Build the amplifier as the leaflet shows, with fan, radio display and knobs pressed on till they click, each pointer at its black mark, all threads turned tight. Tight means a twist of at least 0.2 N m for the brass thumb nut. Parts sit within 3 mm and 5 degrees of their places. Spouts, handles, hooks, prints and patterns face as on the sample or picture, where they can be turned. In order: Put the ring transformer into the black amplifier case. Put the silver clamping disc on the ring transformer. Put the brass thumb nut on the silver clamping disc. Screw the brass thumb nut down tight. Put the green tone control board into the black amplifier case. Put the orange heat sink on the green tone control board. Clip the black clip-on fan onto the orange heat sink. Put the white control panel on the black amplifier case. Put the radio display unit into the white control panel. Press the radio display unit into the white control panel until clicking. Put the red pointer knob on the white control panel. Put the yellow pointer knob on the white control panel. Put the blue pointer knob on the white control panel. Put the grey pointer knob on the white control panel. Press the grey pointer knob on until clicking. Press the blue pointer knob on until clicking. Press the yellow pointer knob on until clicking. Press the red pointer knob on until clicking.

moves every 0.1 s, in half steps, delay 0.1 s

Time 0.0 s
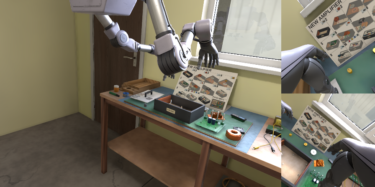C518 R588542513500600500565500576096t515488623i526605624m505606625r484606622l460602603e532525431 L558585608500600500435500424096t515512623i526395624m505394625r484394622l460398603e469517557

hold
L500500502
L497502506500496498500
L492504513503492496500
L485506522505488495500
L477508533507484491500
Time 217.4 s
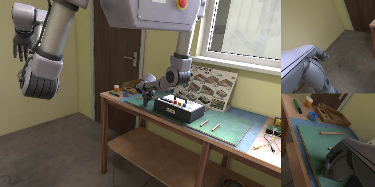C518 R516623564500600500509500600017t515529625i522560626m505562626r489540566l473538559e546548470 L379542469500600500557500418096t515512623i526395624m505394625r484394622l460398603e426543394

Rt501512497i500499499m500495498r500500498l500500498
Rt501511498r500500497
Rt501507498m500496499r500500497l500500497
R500494500t501508498i500497499r500500497
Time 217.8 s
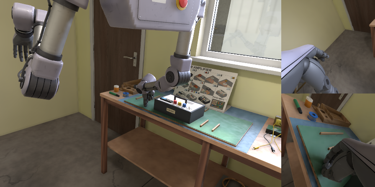C518 R516623564500600500509500600014t515532624i522561625m505561625r489541564l473538557e546548470 L379542469500600500557500418096t515512623i526395624m505394625r484394622l460398603e426543394

R500480500t501509498i500496499m500495498r500500497l500500498
R500456500m500494498r500500497l500500498
R500430500r500500497l500500498
R509412495500502500500t500509497r500501497l500501498
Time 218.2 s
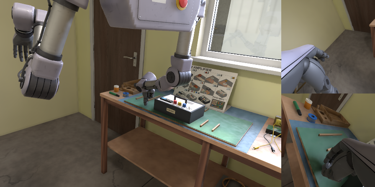C518 R516617564500600500509500600014t515532624i522560625m505561626r489541560l473538555e548548468 L379542469500600500557500417096t515512623i526395624m505394625r484394622l460398603e426543394

R520406488500506500500t500511497i500495498m500494497r500501497l500501498
R540418475500512500500t500512496m500493497l500501498
R560436459500520500500t501512496i500495498r500501498l500501498
R580462444498526500500
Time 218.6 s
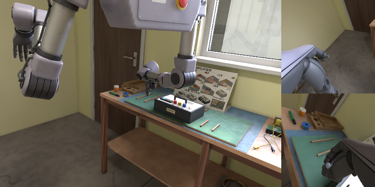C518 R521599561500600501514499599013t515532624i522560625m505561625r488542557l473539552e555548461 L379542469500600500557500417096t515512623i526395624m505394625r484394622l460398603e426543394

R595484436498528500500r500501499l500501499
R600496432500530500500
R602500431500532500500
R600502430498532500500
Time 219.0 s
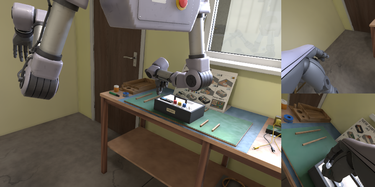C518 R540595547499600500534500594013t515532624i522560625m505561625r488543555l472540551e572543450 L379542469500600500556500417096t515512623i526395624m505394625r484394622l460398603e426543394

R602502433498532498500
R602502431500532498500
R600500432500530500500
R595502434500530500500
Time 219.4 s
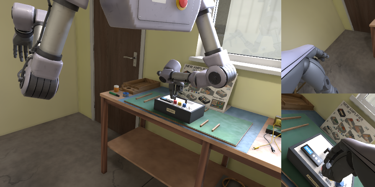C518 R561596533500600500555500584013t515532624i522560625m505561625r488543555l472540551e592533441 L379542469500600500556500417096t515512623i526395624m505394625r484394622l460398603e426543394

R588504441500528498500
R569508455500522500500
R544512470498514500500
R524512485498508500500
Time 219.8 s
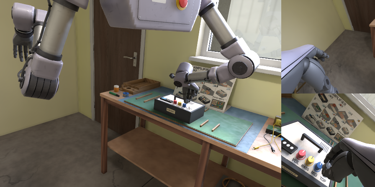C518 R578597522499600501569500573013t515532624i522560625m505561625r488543555l472540551e604522438 L379542469500600500556500417096t515512623i526395624m505394625r484394622l460398603e426543394

hold
hold
Rm500492497
hold
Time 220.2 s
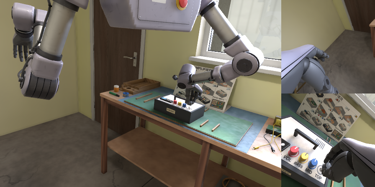C518 R580598521500600500570500571013t515532624i522560625m505561625r488543555l472540551e605522438 L379542469500600500557500417096t515512623i526395624m505394625r484394622l460398603e426543394

R498504500500498498500
R496510501499498496500
R496516501497498496500
R498520502
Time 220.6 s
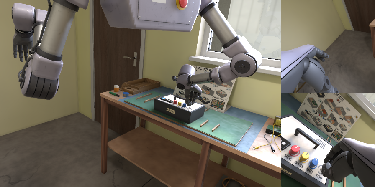C518 R579600521502600499570500572013t515532624i522560625m505561626r488543555l472540551e602524438 L379542469500600500557500418096t515512623i526395624m505394625r484394622l460398603e426543394

R500518500
R500516498
R500520498
R502522498
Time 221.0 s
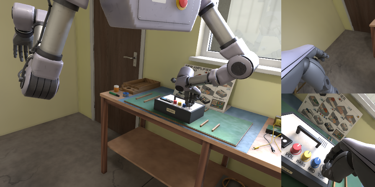C518 R579603521502600498569500572013t515531624i522559625m505560625r488543555l472540551e600525437 L379542469500600500557500417096t515512623i526395624m505394625r484394622l460398603e426543394

R500514500
hold
R500504500
hold
hold
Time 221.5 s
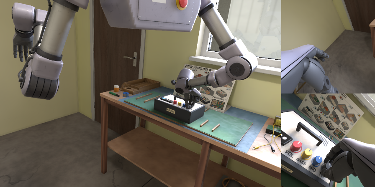C518 R579605521502600499569499572013t515531624i522559624m505560625r488543555l472540551e599526438 L379542469500600500557500417096t515512623i526395624m505394625r484394622l460398603e426543394

hold
Rt500506499i500498500m500496499
Rt500499500i500499500m500499500
Ri500501500m500501500
hold
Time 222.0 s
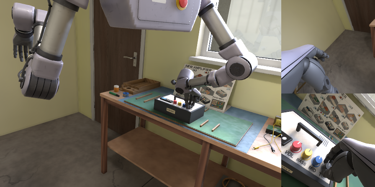C518 R579605521502600499569500572015t515529624i522559625m505560625r488543555l472540551e599526438 L379542469500600500557500418096t515512623i526395624m505394625r484394622l460398603e426543394

Rt500500499i500502500m500502500
Rt500499500i500502500m500502500
Rt500496500i500504500m500504500
Rt500497500m500504500
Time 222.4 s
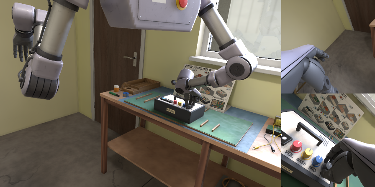C518 R579605521502600498569500572018t515529624i522562625m505563625r488543555l472540551e599526438 L379542469500600500557500418096t515512623i526395624m505394625r484394622l460398603e426543394

Rt500499500i500503500r500499502l500499501
Ri500502500m500502500r500499505l500499504
R500496500i500502500r500498507l501498505
R500490500r500498506l500498505
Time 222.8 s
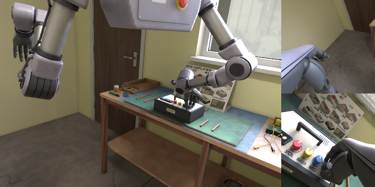C518 R579605521502600498569500572024t515527624i522565625m505567625r488542559l473539553e599526438 L379542469500600500557500418096t515512623i526395624m505394625r484394622l460398603e426543394

R500486500t500499500r500499505l500499504
R500486500i500501500l500500503
R500484500r500500502l500500502
R502478500500500498500
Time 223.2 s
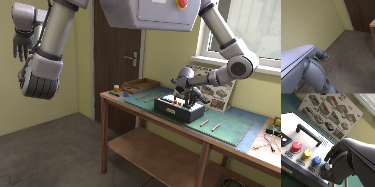C518 R579602521502600498569500572026t515526624i522567625m505567625r489540565l473538559e601525438 L379542469500600500557500418096t515512623i526395624m505394625r484394622l460398603e426543394

R509470509507500495500
R522462519513498490500
R532464530520498485500
R538476535525498479500
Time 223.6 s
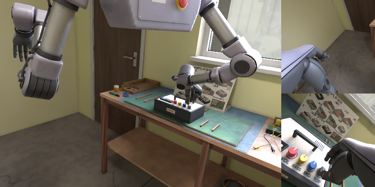C518 R582595524507600505569492572026t515526624i522567625m505567625r489540566l473537559e606521439 L379542469500600500557500417096t515512623i526395624m505394625r484394622l460398603e426543394

R532490530525500481500
R523498521518500488500
R515500512511500493500
R505500507
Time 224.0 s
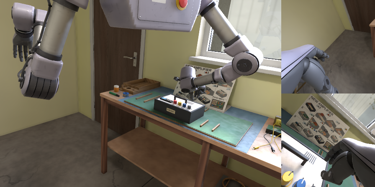C518 R589593530518597519567474570026t515526624i522567625m505567625r489540566l473537559e606522441 L379542469500600500557500418096t515512623i526395624m505394625r484394622l460398603e426543394

hold
hold
hold
R492500501498502502500i500501500m500501500
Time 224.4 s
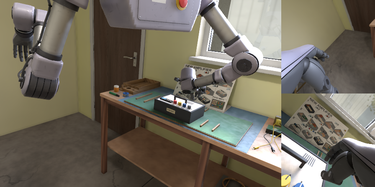C518 R589593530519596520566473570026t515526624i522567625m505567625r489540566l473537559e606522441 L379542469500600500557500418096t515512623i526395624m505394625r484394622l460398603e426543394

R479500505497506506500
R460500513495514509500
R443500519490522515500
R422500526485528518500
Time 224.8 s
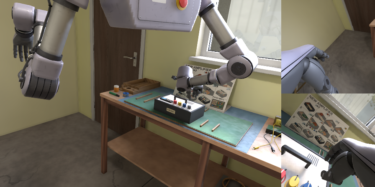C518 R582593533514598515574480564027t515526624i522568625m505568625r489540566l473537559e598529443 L379542469500600500557500418096t515512623i526395624m505394625r484394622l460398603e426543394

R413500529485532520500
R418506528485530518500
R433510521486524514500
R456514514489516511500
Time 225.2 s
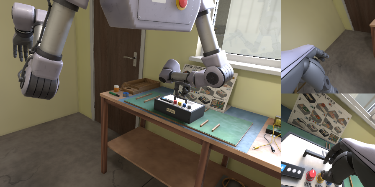C518 R565595538503600503587496548027t515526624i522568625m505568625r489540566l473537559e580541451 L379542469500600500557500418096t515512623i526395624m505394625r484394622l460398603e426543394

R477516507493510505500
hold
R498504500
R500500500
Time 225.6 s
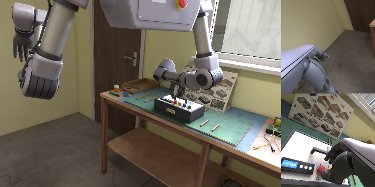C518 R562597538500600500590500544027t515526624i522568625m505568625r489540566l473537559e576543454 L379542469500600500557500418096t515512623i526395624m505394625r484394622l460398603e426543394

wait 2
R500508500
R500516500
R500526500
R500532500
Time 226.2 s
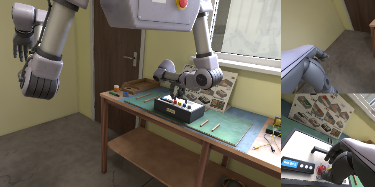C518 R562599538500600500590500545027t515526624i522568625m505568625r489540566l473537559e575543454 L379542469500600500557500418096t515512623i526395624m505394625r484394622l460398603e426543394

R500528500
R500520500
hold
hold
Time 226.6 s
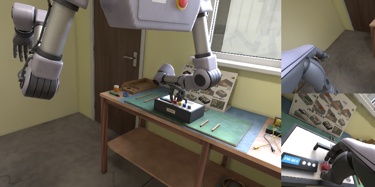C518 R562604538500600500589500545027t515526624i522568625m505568625r489540566l473537559e574544454 L379542469500600500557500418096t515512623i526395624m505394625r484394622l460398603e426543394

R500500500
hold
Rm500499500
Rt500504500i500497500m500495500
hold
Rm500495500
Rt500503500i500497500m500495500
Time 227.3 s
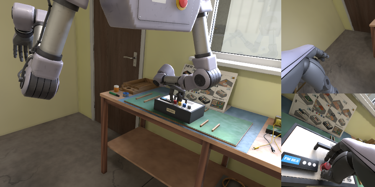C518 R562604538500600500590500545020t515529624i522566625m505564625r489540566l473537559e574544454 L379542469500600500557500418096t515512623i526395624m505394625r484394622l460398603e426543394

Rm500495500
Rt500498500i500497500m500495500
Ri500497500m500500499
Ri500497500m500501499
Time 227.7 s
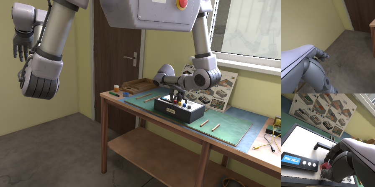C518 R562604538500600500590500545017t515528624i522562625m505559626r489540566l473537559e574544454 L379542469500600500557500418096t515512623i526395624m505394625r484394622l460398603e426543394

Ri500497500
Ri500497500
Rt500502500i500501500m500499500
Rt500507499i500499499m500497499r500500499l500500499
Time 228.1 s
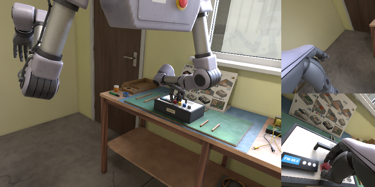C518 R562604538500600500590500545018t515528624i522560625m505561625r489540566l473537559e574544454 L379542469500600500557500418096t515512623i526395624m505394625r484394622l460398603e426543394

Rt500506499m500498499r500500497l500500497
Rt500505499m500498499
Rt500506499i500497500m500497499r500500497l500500498
Rt501507498i500497499r500500497l500500498
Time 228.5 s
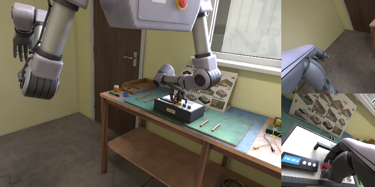C518 R562604538500600500590500545015t515530624i522561625m505560625r489540563l473537556e574544454 L379542469500600500557500418096t515512623i526395624m505394625r484394622l460398603e426543394

Ri500496499m500496499l500500498
Rt501508498i500495499m500495498r500500497l500500498
Rl500501498
Rr500501497l500501498
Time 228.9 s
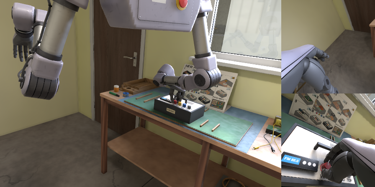C518 R562604538500600500590500545014t516531624i522560625m505559625r489540559l473538554e574544454 L379542469500600500557500418096t515512623i526395624m505394625r484394622l460398603e426543394

Rt500509498l500501498
R500500500500494500500
R500500500500490500500t500510497r500501499l500501499
R500500500500488500500i500495498m500495498
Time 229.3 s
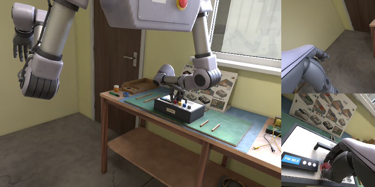C518 R562604538500600500588500547014t515531624i522560625m505559625r488541557l473539552e574543453 L379542469500600500557500418096t515512623i526395624m505394625r484394622l460398603e426543394

R500502500500488500500r500501499l500501499
R500504500500492500500r500501499
R500504500t501511497
R500504500m500494498
